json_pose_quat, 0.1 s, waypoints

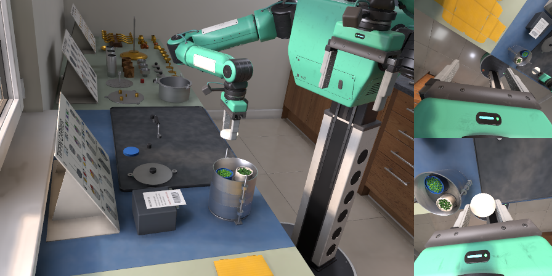R 401 -118 969, -1 0 -100, -32 -95 0, 58. L 532 332 1286, 0 -1 -100, 0 -100 1, 110. Base. Camera 1168 691 1504, -57 -68 -46, -80 60 10
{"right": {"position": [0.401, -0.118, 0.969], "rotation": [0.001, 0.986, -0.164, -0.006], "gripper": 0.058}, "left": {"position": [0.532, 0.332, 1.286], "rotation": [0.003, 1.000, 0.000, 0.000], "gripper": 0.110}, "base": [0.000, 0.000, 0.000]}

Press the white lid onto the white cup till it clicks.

{"right": {"position": [0.435, -0.006, 0.949], "rotation": [0.003, 0.987, -0.158, -0.001], "gripper": 0.048}, "left": {"rotation": [0.000, 1.000, 0.000, -0.001]}, "base": [0.000, 0.000, -0.001]}
